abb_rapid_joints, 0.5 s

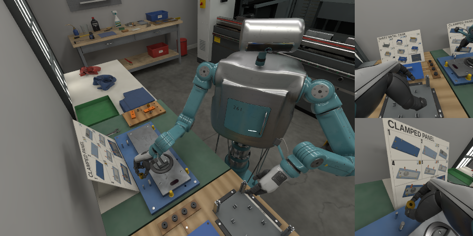R joints 31 12 -9 94 -21 -96 91, 565 -350 76, 40 6 -91, 10 -99 -2, 9, tips 16 30 124, 16 62 125, 6 45 63. L joints 37 41 -31 126 53 -75 53, 441 114 172, -10 -49 -87, -98 19 1, 37, tips 15 -11 124, 15 -82 126, 6 -44 74. Torso joints 365. Base. Camera 868 83 828, -64 -42 -65, -50 86 -7
T_ROB_R: MoveAbsJ [31.1,12.2,-8.8,94.4,-21.1,-96.4,91.3], vmax, fine, tool0;
T_ROB_R: g_MoveTo 8.9;
T_ROB_R: Set_thumb [15.6,29.6,123.9];
T_ROB_R: Set_index [16.1,62.3,125.0];
T_ROB_R: Set_middle [6.4,44.7,62.9];
T_ROB_L: MoveAbsJ [36.8,41.4,-31.5,126.0,53.2,-74.9,53.2], vmax, fine, tool0;
T_ROB_L: g_MoveTo 37.1;
T_ROB_L: Set_thumb [15.1,-10.8,124.4];
T_ROB_L: Set_index [15.2,-82.2,125.5];
T_ROB_L: Set_middle [6.1,-43.6,74.2];
Set_torso [364.9];
Set_base [0.0,0.0,0.0];

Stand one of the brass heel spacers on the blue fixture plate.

T_ROB_R: MoveAbsJ [34.7,11.9,-13.9,87.5,-21.0,-94.7,96.3], vmax, fine, tool0;
T_ROB_R: g_MoveTo 0.0;
T_ROB_R: Set_thumb [17.1,44.5,119.3];
T_ROB_R: Set_index [18.1,47.4,120.0];
T_ROB_R: Set_middle [6.4,44.8,62.8];
T_ROB_L: MoveAbsJ [36.8,41.4,-31.5,126.1,53.2,-74.9,53.2], vmax, fine, tool0;
T_ROB_L: g_MoveTo 37.3;
T_ROB_L: Set_thumb [14.7,-11.0,124.4];
T_ROB_L: Set_index [16.0,-81.4,125.6];
T_ROB_L: Set_middle [6.1,-43.7,74.7];
Set_base [0.1,-0.1,0.0];
